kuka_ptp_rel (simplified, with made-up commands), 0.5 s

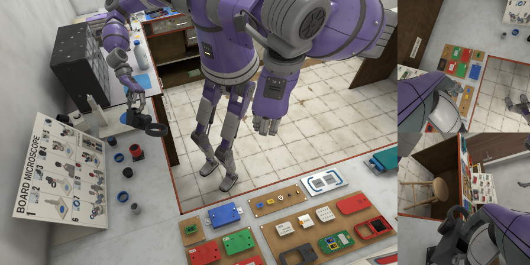R joints 54 73 -72 123 97 -22 -96, 374 -140 928, 59 24 -77, -30 95 7, 32, tips 16 23 124, 24 70 126, 8 71 126, -10 43 56. L joints -8 96 50 102 105 -115 41, 298 411 1220, -60 -23 -77, -72 -27 64, 96, tips 15 12 123, 21 -106 124, 4 -106 125, -13 -107 122. Torso joints 499. Base. Camera 659 579 1584, -43 -48 -77, -68 73 -8

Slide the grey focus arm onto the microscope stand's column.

R: PTP_REL {A1 3.22, A2 3.06, A3 5.71, A4 -3.80, A5 15.21, A6 -15.83, A7 -11.66}
R: GRIP(17.2)
